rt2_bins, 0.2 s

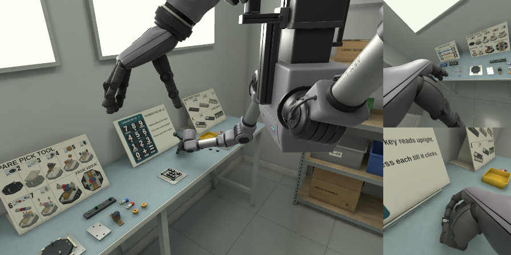R 471 -602 15, 51 -4 -86, -22 -97 -8, 4, tips 15 31 108, 22 58 110, 5 43 68, -11 40 60, -27 38 54. L 411 317 631, 0 0 -100, -100 0 0, 96, tips 15 12 123, 26 -105 124, 5 -106 125, -16 -106 122, -40 -102 103. Base. Camera 306 742 759, 5 -92 -39, -100 -4 -3

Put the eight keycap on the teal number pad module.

0 129 149 139 128 130 114 255 128 128 128 128 128 128 128 129 128 128 129 127 128 128 128 128 128 128 128 128 128 0 128 128 128 128 128 128 128 128 128 128 128 128 128 128 128 128 128 128
